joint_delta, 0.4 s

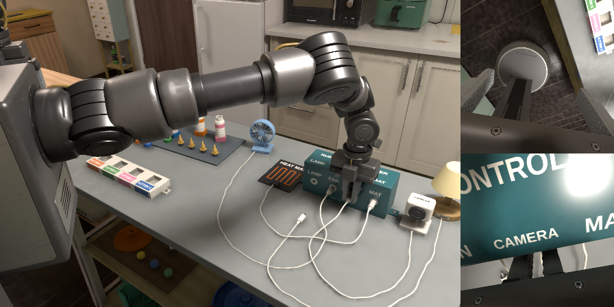R joints 40 101 -84 69 -51 23 -61, 160 -812 54, -1 1 -100, -79 -61 0, 12. L joints 140 -6 -105 103 -56 44 -154, 382 -53 366, 0 0 -100, 0 -100 0, 110. Torso joints 738. Base. Camera -494 -328 665, 83 -21 -52, -27 -96 -5

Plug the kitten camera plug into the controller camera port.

R493486514468492507484488 L499496498494500502497500 B500500500
